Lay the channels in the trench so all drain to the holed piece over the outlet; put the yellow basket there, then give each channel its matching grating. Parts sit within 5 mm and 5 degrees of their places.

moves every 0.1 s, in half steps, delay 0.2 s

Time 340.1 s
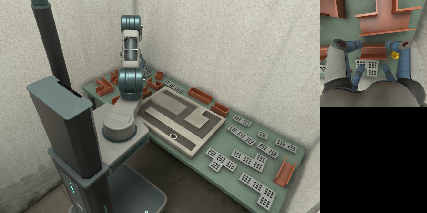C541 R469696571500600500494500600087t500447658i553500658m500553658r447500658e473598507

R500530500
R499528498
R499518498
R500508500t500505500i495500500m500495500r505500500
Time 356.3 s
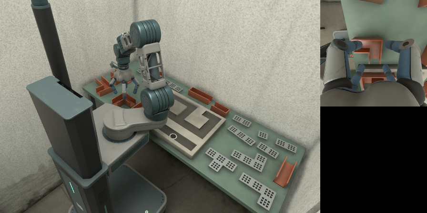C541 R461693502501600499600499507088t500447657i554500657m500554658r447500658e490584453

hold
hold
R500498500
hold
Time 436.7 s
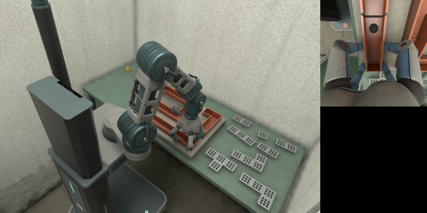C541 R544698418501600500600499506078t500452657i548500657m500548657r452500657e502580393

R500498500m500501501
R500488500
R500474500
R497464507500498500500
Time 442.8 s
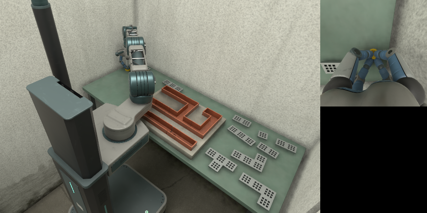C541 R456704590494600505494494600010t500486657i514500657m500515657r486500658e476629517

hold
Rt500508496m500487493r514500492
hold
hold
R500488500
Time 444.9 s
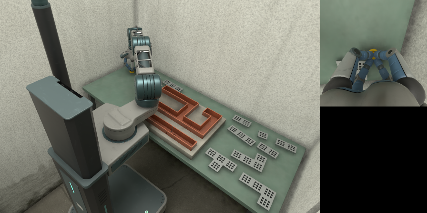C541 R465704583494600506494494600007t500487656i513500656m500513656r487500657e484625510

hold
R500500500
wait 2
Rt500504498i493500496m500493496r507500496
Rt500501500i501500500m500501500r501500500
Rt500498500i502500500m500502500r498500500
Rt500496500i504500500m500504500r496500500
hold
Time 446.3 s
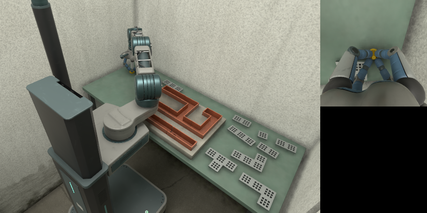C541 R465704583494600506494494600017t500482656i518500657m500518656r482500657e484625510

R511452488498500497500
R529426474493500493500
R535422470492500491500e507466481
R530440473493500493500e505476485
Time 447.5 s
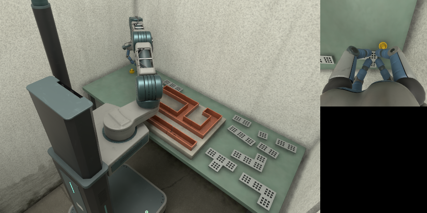C541 R472686576500600500494500600027t500477659i523500659m500522658r477500659e485616505

Rt500445497i578500482m500560496r417500480
Rt500460493i552500481m500542493r445500479
Rt500480494r476500486
Ri514500490r489500492
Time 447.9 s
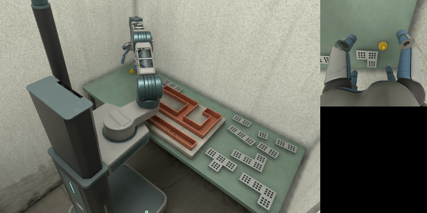C541 R472686576500600500494500600152t500414660i606500651m500585660r390500649e485616505

Ri511500491r493500495
Rt500506500m500495499r493500494
R500508500t500512500m500489499
R495518503t500512500i502500498m500489500
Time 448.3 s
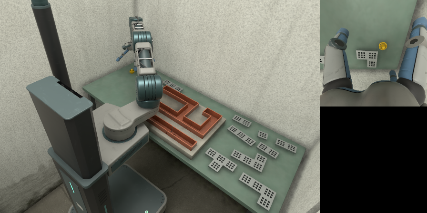C541 R472686576500600500494500600161t500408658i622500640m500591658r379500640e485616505

R480540518t500511500m500489500
R463558531t500511500m500488500
R464552533t500511500m500489500
R474532522t500511500m500489500
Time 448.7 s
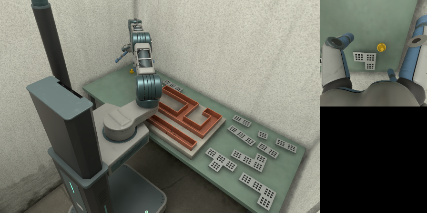C541 R468694580500600500494500600134t500425658i624500638m500577658r376500638e482621509

R489512509t500511500m500489500
R496504505t500511500m500489500
Rt500511500m500489500
Rt500511500m500489500
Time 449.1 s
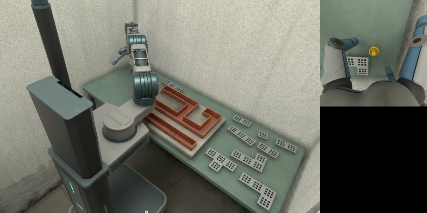C541 R465698583500600500494500600106t500439658i624500638m500563658r376500638e479624513

Rt500512500m500488500
Rt500512500m500488500
Rt500513500m500488500
Rt500513500m500487500
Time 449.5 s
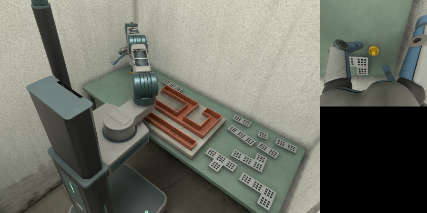C541 R465698583500600500494500600077t500454658i624500638m500550658r376500638e479624513

Rt500513500m500487500
Rt500513500m500487500
Rt500512500m500487500
Rt500506499m500488499
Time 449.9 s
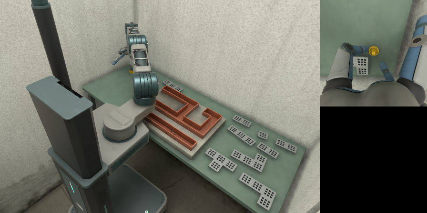C541 R465698583500600500494500600045t500470658i624500638m500534658r376500638e479624513

Rt500504498m500495498r500500501
Rt500507497i497500503m500491496r501500502
Rt500501500i501500500m500497499r500500501
Rt500503499i497500503m500493498r503500503
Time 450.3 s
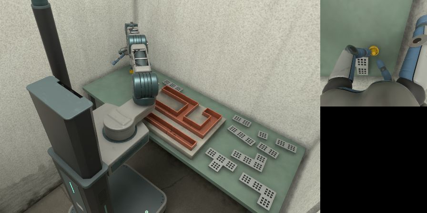C541 R465698583500600500494500600026t500479656i623500639m500524656r376500638e479624513

Rt500505498i495500504m500490496r505500504
Rt500508497i493500506m500488495r507500506
Rt500495502i503500497m500506503r497500497
Rm500509505
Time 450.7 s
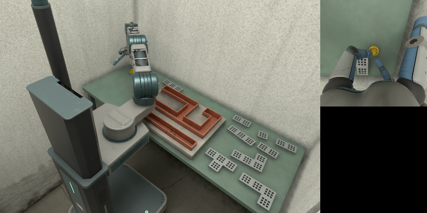C541 R465698583500600500494500600009t500485654i619500643m500513652r381500643e479624513

Rt500493503
hold
hold
hold
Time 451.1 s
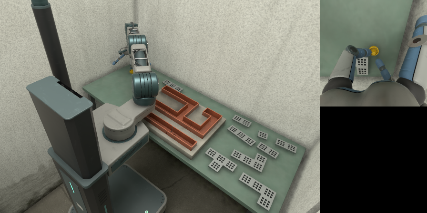C541 R465698583500600500494500600025t500478657i624500638m500522657r376500638e479624513

hold
R499502498
R499506498
R500514500
R500520500
R500522500
R500520500
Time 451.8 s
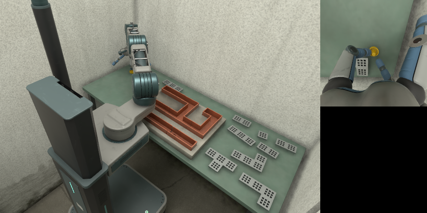C541 R465700583500600500494500600025t500478657i624500638m500522657r376500638e479625513

R500514500
R500508500t500505500m500496500
hold
Rt500505500m500495500
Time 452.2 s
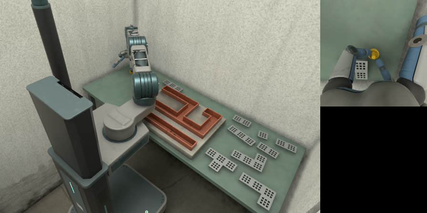C541 R465704583500600500494500600025t500478657i624500638m500522657r376500638e479627513

Rt500505500m500495500
Rt500505500m500495500
Rt500501499m500498499
Rt500505498i498500502m500493497r502500502
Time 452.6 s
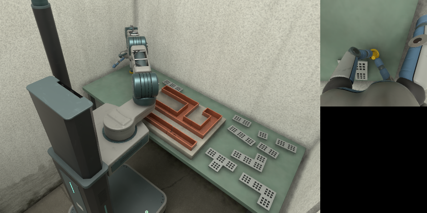C541 R465704583500600500494500600012t500485658i624500638m500516657r376500638e479627513

Rt500508495i494500505m500487493r506500505
R502498499t500510495i493500506m500485492r507500506
R502486499i493500505r507500505
R501472494i493500505r507500505
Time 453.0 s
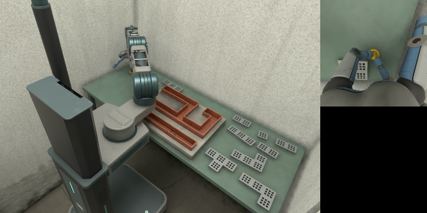C541 R465704583500600500494500600008t500487656i620500641m500513657r379500641e479627513

R509450477500496500500i493500505r507500505e515476476
R519430456500494500500i493500505r507500505e527456456
R533420426500490500500i493500505r507500505
R541418402500488500500i493500504r507500504
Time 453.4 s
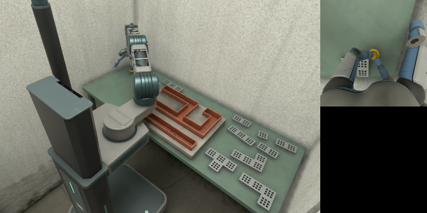C541 R466696580500600500492500600007t500488656i612500647m500513656r388500647e482621508

R548418387500486500500i493500504r507500504
R549418382500486500500i492500504r508500504
R549424382497486499500
R549432382497486499500i495500503r506500503
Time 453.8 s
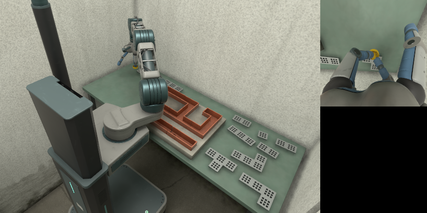C541 R475679559500600502483498599007t500488656i604500652m500513656r396500652e492603485

R551454381497486499500e534446384
R550478379499486498500e528458382
R549494382499484498500
R549498382497484499500
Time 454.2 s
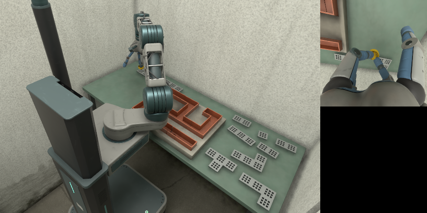C541 R486667534501600502473498596007t500488656i598500656m500513656r402500655e499591459

R549500382497486499500
R549500382497486499500
R549500382499486498500
R551500383499486498500
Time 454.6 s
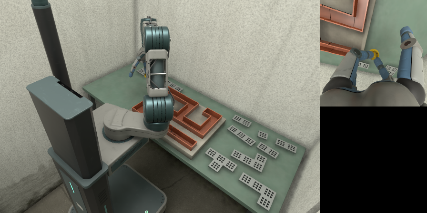C541 R496667509502600503463498593007t500488656i598500656m500513656r403500656e503583435

R551500383499486498500
R551500383497486499500
R549500382497486499500
R551498383499486498500e473494396
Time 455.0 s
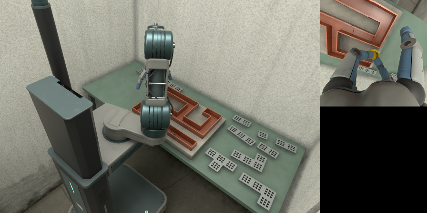C541 R507667484502600503453498588007t500488656i598500656m500513656r403500656e503578411

R551498383499486498500
R549500382499486498500
R551500383499486498500
R550500386497488499500
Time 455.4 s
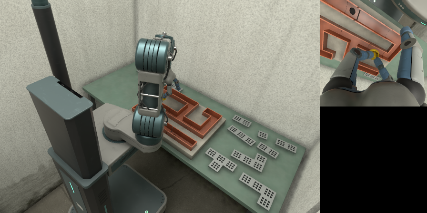C541 R517667459503600504444498583007t500488656i598500656m500513656r403500656e496577389

R545500397496488498500
R537500414498490497500
R525500443499492498500
R514498470
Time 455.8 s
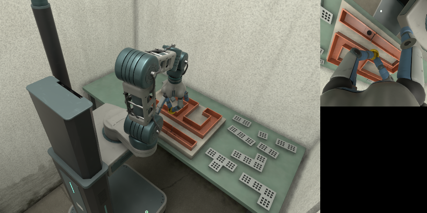C541 R527667436503600504436499577007t500488656i598500656m500513656r403500656e485579377

R508500490
hold
R500500500
hold
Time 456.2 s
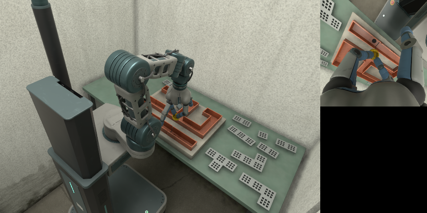C541 R530667430503600504434499575007t500488656i598500656m500513656r403500656e483579376

hold
R501504502
R501516502e499514503
R500532500e498532501
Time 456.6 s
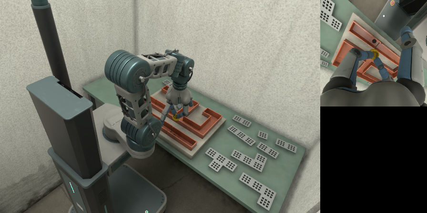C541 R530667430504600504434500575007t500488656i598500656m500513656r403500656e483579376

R499546498e498542501
R500554500e501542502
R500550500e501542502
R500542500e500542500
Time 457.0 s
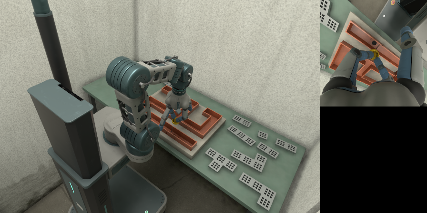C541 R530677430504600503434500575007t500488656i598500656m500513656r403500656e483586377

R500540500e499542498
R500538500t500508496m500485491e499542498
R500528500e497542495
Re498526497
